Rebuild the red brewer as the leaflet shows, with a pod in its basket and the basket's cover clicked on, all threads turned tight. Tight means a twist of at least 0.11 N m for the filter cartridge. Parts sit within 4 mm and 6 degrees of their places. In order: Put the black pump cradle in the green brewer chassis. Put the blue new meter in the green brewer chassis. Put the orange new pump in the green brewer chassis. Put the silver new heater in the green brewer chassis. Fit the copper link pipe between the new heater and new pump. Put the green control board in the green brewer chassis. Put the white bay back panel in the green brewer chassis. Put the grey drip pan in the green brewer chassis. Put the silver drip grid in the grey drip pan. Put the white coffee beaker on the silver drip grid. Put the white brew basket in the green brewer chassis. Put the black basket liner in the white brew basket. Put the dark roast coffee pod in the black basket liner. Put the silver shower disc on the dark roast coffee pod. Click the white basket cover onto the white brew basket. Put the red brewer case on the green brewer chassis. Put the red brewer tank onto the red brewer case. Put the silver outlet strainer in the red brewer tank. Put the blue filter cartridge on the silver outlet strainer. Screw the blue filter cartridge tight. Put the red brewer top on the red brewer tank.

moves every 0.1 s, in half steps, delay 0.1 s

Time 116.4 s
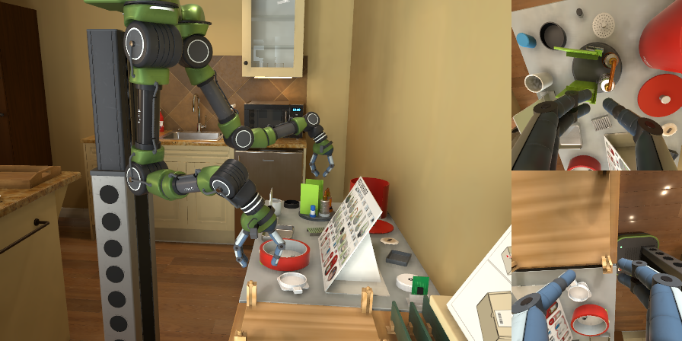C514 R500626505502599510400501509060t500461646i512538647m488537647e418583557 L571617711496600504594505467016t500517646i512485647m488484647e482572678

L441496475499494502500
L465498485499496502500
hold
hold
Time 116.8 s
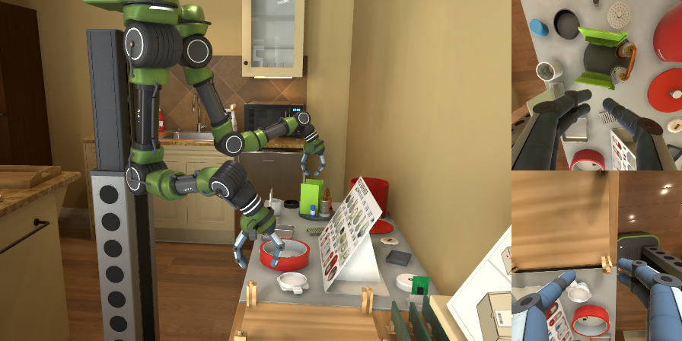C514 R500626505502599510400501509060t500461646i512538647m488537647e417583558 L562616707495600503595506470016t500517646i512484646m488484647e472577673

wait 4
R496500498
hold
hold
hold
B500500502
B501501510
